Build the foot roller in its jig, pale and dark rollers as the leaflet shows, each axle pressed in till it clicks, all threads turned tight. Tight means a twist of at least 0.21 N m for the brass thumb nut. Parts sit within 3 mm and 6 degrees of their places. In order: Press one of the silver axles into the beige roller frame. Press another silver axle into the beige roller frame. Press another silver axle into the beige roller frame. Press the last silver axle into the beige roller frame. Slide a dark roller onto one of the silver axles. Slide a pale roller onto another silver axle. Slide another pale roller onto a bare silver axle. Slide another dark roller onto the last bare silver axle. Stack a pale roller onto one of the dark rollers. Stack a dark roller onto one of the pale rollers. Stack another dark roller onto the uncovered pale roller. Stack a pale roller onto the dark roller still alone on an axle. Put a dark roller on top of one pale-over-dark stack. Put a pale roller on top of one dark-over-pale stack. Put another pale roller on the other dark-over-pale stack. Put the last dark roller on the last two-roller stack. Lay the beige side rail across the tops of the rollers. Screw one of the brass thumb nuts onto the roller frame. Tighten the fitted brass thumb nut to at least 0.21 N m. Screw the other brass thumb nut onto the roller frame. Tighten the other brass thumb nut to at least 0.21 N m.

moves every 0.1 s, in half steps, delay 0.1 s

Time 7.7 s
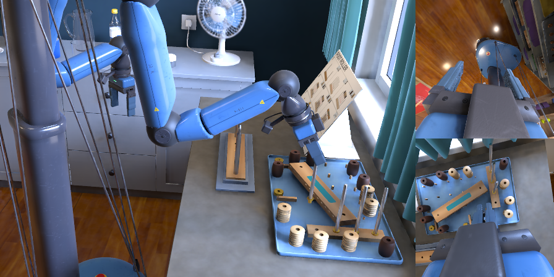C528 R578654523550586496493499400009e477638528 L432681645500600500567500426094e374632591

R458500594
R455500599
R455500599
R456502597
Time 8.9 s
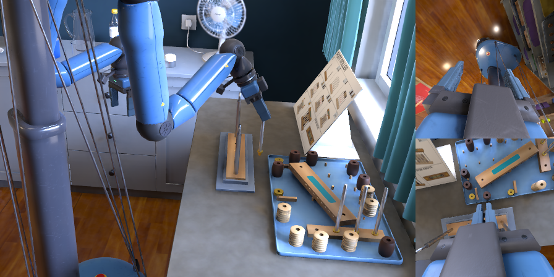C528 R551655586551586495492499400009e471638535 L432681645500600500567500426094e374632591

R458500598
R456500597
R458500594
R463502587
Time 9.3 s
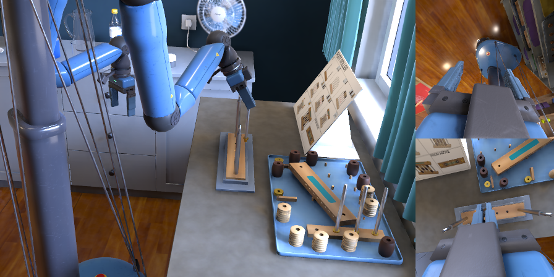C528 R542655608551586495492499400009e475636546 L432681645500600500567500426094e374632591

R471508564
R481512540
R492508518
hold
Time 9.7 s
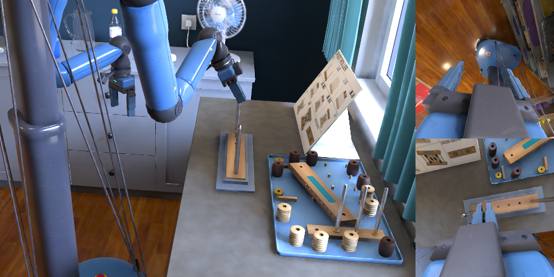C528 R536657621550586495493499400009e476634555 L432681645500600500567500426094e374632591

hold
R501500498
R501502498
R502514497
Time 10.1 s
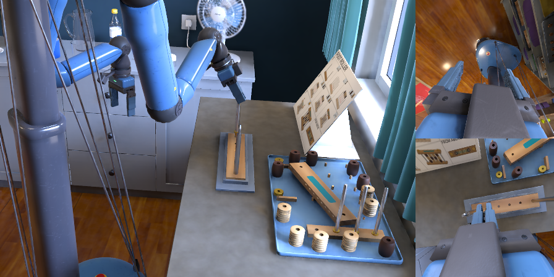C528 R536657621550586496493500400009e476634555 L432681645500600500567500426094e374632591

R504526498
R504532498
R502530497
R501520498
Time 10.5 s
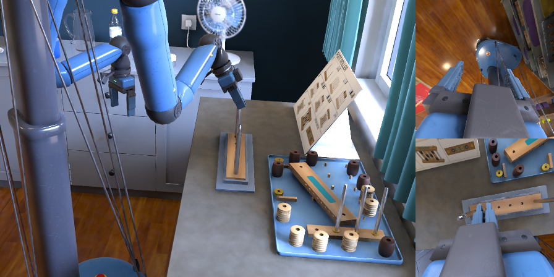C528 R537663620550586496493499400009e475635553 L432681645500600500567500426094e374632591

R500510500
R497510501
R497514501
R498514499
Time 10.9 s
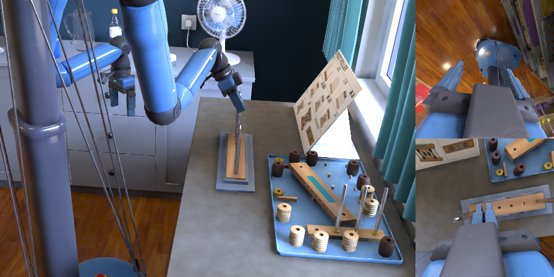C528 R537665620551586496492499400009e475635552 L432681645500600500567500426094e374631591

hold
hold
hold
R503508499
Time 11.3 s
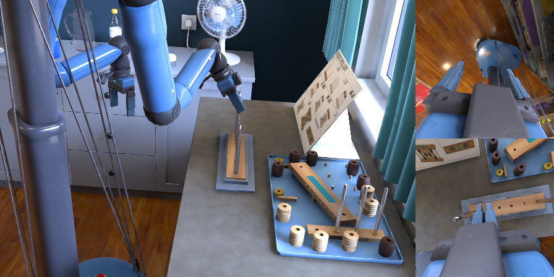C528 R537665620551586496493500400009e475635552 L432681644500600500567500426094e374631591

R501504498
hold
R500502500
hold
hold
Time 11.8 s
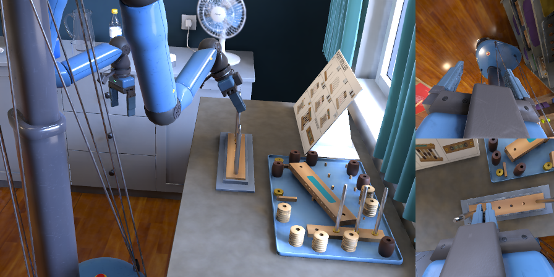C528 R537665620551586496493499400009e475635552 L432681645500600500567500426094e374632591

R498504499
hold
R500504500
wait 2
R501504498
R499504497
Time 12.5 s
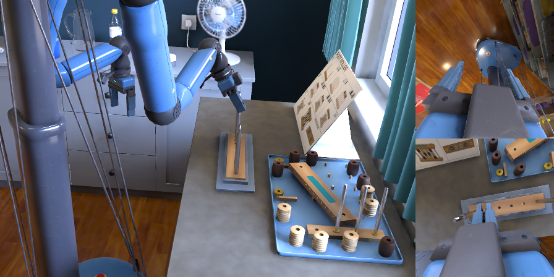C528 R537665620551586496493499400009e475635552 L432681645500600500567500426094e374632591

R498504499
R497504501
R498504503
R501504503
